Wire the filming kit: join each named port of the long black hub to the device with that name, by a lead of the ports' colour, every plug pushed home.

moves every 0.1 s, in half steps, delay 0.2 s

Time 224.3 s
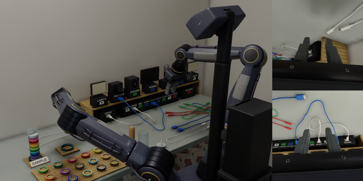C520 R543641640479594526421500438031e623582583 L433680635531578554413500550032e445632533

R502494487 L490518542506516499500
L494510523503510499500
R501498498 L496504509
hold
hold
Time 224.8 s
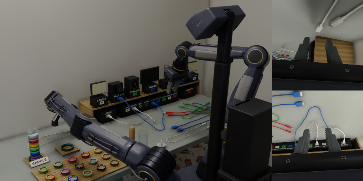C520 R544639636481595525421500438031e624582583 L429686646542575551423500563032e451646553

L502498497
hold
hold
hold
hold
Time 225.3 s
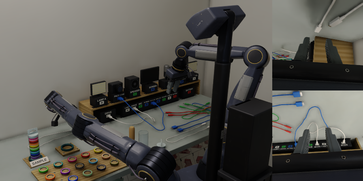C520 R544639636481595525421500438031e624582583 L429686647542575551423500563032e451645553

L501498498
L499498497
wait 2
L502498497
hold
L503500499
L507508505501502498500
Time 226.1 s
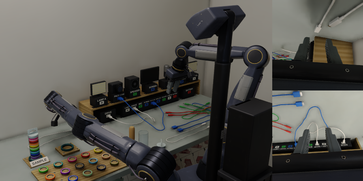C520 R544639636481595524421500438031e624582583 L429686646542575551423500563032e451645553

L512518511
L517532514
L519542515
L514540512503500499500
L507530507
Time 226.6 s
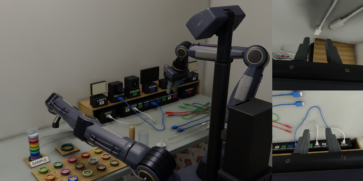C520 R544639636481595525421500438031e624582583 L431691649543575551423500564032e452649555

L503514502
L503504499
hold
L501498496500500500468
hold
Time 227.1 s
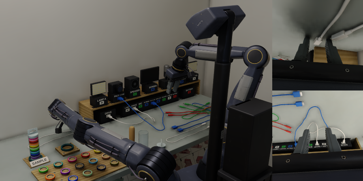C520 R544639636481595525421500438031e624582583 L433696651543574552423500564032e451651555

L501500498
hold
hold
hold
hold
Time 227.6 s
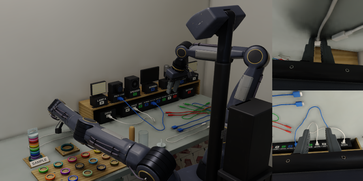C520 R544639636481595525421500438031e624582583 L433696650543574552423500564012e451651555

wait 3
L501484498
L502466497499498502500
L506436495493494507500
L510412490485488511500
L517394483476478517500
L520386475469472520500e532406496
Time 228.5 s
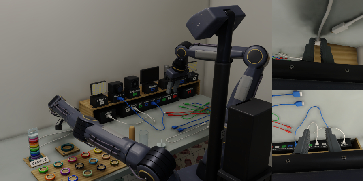C520 R544639636481595524421500438031e624582583 L433688650539577550421500562012e452642554

L521382473464468521500
L522388472462468520500
L530392460464466517500
L538404446470464511500
L543428435479468505500
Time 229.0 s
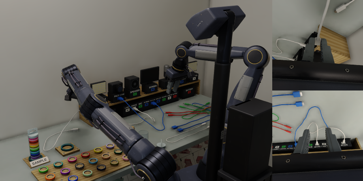C520 R544639636481595524421500438031e623582583 L438659644513594532408500539012e465621557

L548454431488472504500
L550470425493472500500
L563472420498464499500
L567480435498454499500e515442415
L565494479498442499500
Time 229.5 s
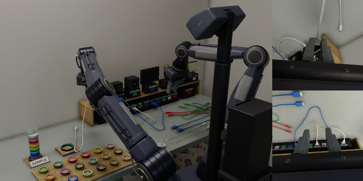C520 R544639636481595524421500438031e623582583 L450644627501598521401499511012e469601537

L554512538498436499500
L540524583503434499500
L530534604509438504500
L524550602521450512500
L519564589536464522500
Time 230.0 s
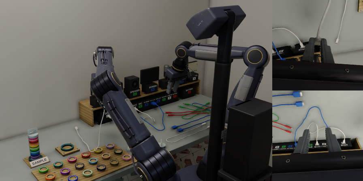C520 R544639636481595524421500438031e623582583 L463646632491598519409499458012e477600546

L513578572548480533500
L505578559551494535500
L491564559541500528500e513504514
L477542557526502518500
L473522547513502509500
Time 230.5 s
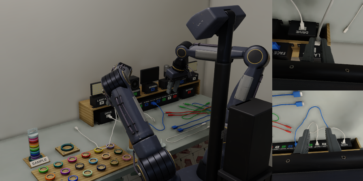C520 R544639636481595525421500438031e623582583 L466664653463581546421499438012e483599551

L478506528
L488500511502500501500
hold
hold
hold
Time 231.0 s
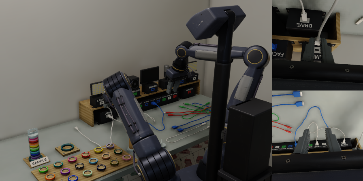C520 R544639636481595524421500438031e623582583 L462668662459574553421499439012e483603556

L498496499
L497494501502500501500
L495492504
L495492504
L495492504
L495492504503500499500
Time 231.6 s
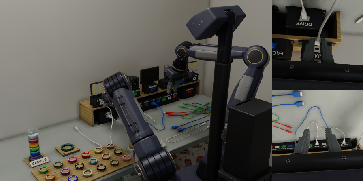C520 R544639636481595524421500438031e623582583 L461667663458574553421499439012e483604556

L495492504
L494494505
L495496507
L495498507
L494498505
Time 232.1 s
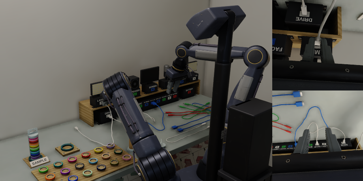C520 R544639636481595524421500438031e623582583 L459666665459573554421500439012e482605557

L493496507
L492498509
L489498512
L487498515
L486498517
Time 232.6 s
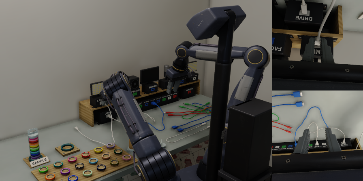C520 R544639636481595525421500438031e623582583 L459666666459574553421500439012e482606558

L485498519
hold
hold
L492498509
L497498505
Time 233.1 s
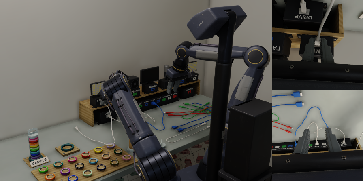C520 R544639636481595525421500438031e623582583 L458666667459575553421500439012e482608559

L500498500
L502498497
hold
hold
hold
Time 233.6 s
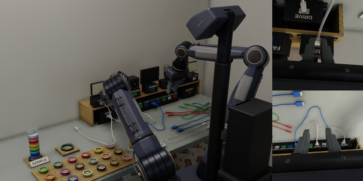C520 R544639636481595524421500438031e623582583 L458666667459573554421500439012e482606558

hold
L502498497500500500513
hold
hold
hold
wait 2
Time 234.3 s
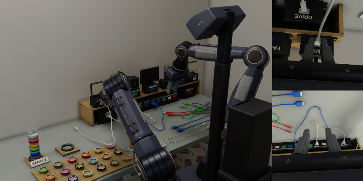C520 R544639636481595524421500438031e624582583 L458666666459573554421500439025e482606558

L499496497
L507488490
L512478479
L508468460502502497500
L494466445506502492500
L458492444510504485500
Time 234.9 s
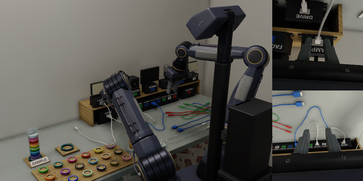C520 R544639636481595524421500438031e623582583 L460663664459573554421500439025e482602554

L423524457514506480500
L399546467513508477500
L396550472512508479500e409552456
L396552472512508479500
L402552473514508480500
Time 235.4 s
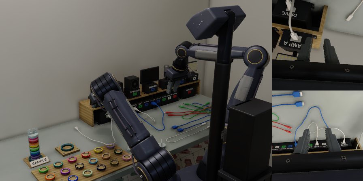C520 R544639636481595524421500438031e623582583 L444666653473573563419518444025e466605539

L415556478513506482500
L438558484509506487500
L465550491
L488536496502500497500
L503518499
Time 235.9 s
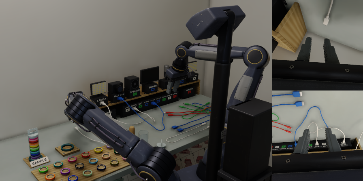C520 R544639636481595525421500438031e624582583 L422681647488570571420536451025e449622532

L502508497500500500500
hold
hold
hold
hold
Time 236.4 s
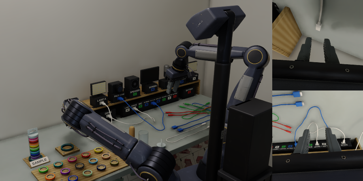C520 R544639636481595525421500438031e624582583 L421685647488569571420536451025e448624532

L502496501
hold
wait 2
L502504504495500507500
L503510509490500515500
L506516516486500524500
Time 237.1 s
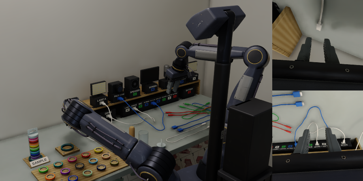C520 R544639636481595525421500438031e623582583 L421685648487570570420534451025e449623533

L506522519480500532500
L505528521479500534500
L505532521481500531500
L503534514488500521500
L499530509495500511475
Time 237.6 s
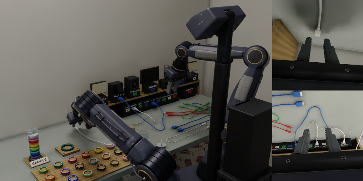C520 R544639636481595525421500438031e623582583 L423692653469575559415505448025e459619548

L496518502
hold
hold
L502500497
hold
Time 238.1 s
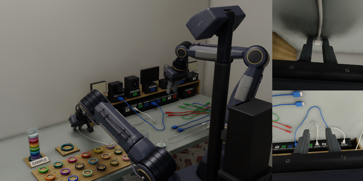C520 R544639636481595525421500438031e624582583 L422696654465575557414500448012e461620552

hold
L501500498
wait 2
L501486498e495502494
L501468498
L500438500
L501416498
L501394498
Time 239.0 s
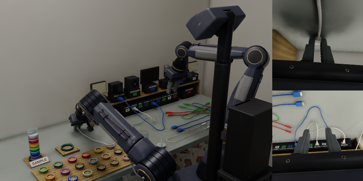C520 R544639636481595524421500438031e624582583 L422693654465575557414500448012e461619550

L501384498
L504384498
L514388497
L548406494500498500500
L586432492500496500500e536452486
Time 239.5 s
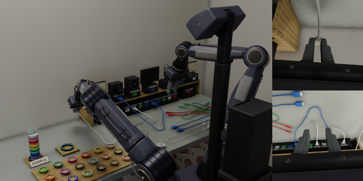C520 R544639636481595524421500438031e624582583 L423665654465575557415500448012e464610545

L607448494500494500500e542452488
L609456500
L609468512500496500500
L612480524500496500500
L614494535500494500500
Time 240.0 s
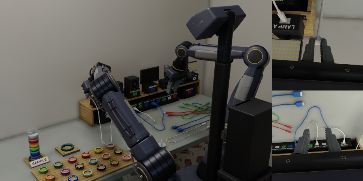C520 R544639636481595524421500438031e623582583 L446649654464575556416500445012e476599543

L611504543
L603512552500496500500
L598518558500496500500
L590526567500496500500e554544576
L584530572502496501500e556558580
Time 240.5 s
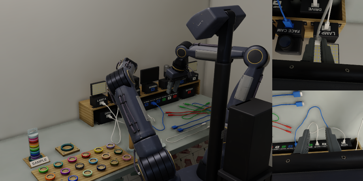C520 R544639636481595525421500438031e623582583 L474650665461575554419500442012e491601557

L576536580503496499500
L569540577503496499500
L546564553
L526586530
L504586512
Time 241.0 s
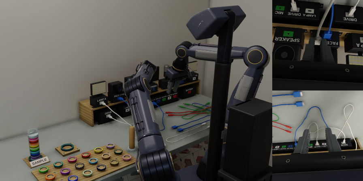C520 R544639636481595524421500438031e623582583 L495660685459575553421500439012e507619577

L497582505500500500500
L493578503
L495572504
L496556502
L496536502
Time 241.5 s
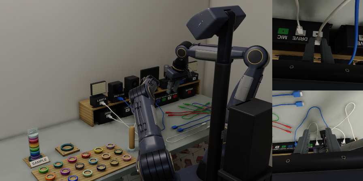C520 R544639636481595524421500438031e623582583 L496682688459574553421500439012e507626581

L496518499
hold
L499498497
hold
hold
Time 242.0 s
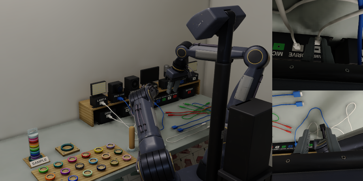C520 R544639636481595524421500438031e623582583 L495690689459574553421500439012e507629582

hold
hold
L498498496
hold
L498496496
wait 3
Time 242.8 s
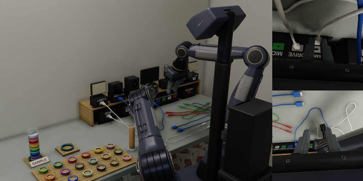C520 R544639636481595524421500438031e623582583 L495689689459574553421500439012e506628582

L497496501
L495492504498500499500
L493492507
L494494505
L494494505
L494492505
